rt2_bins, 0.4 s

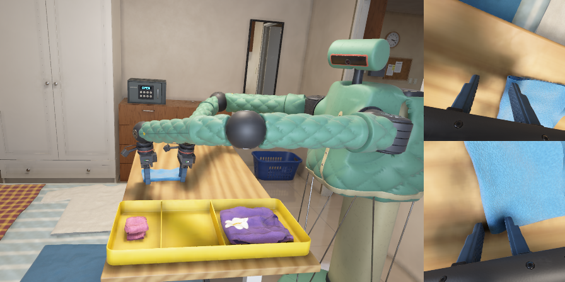R 766 -109 16, 9 -11 -99, 12 -99 12, 34. L 917 -61 29, -7 -1 -100, 13 -99 0, 47. Base. Camera 862 1107 546, -17 -95 -28, -98 16 7

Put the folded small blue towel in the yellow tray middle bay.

0 128 128 126 128 128 128 177 130 119 122 128 128 128 145 128 128 128
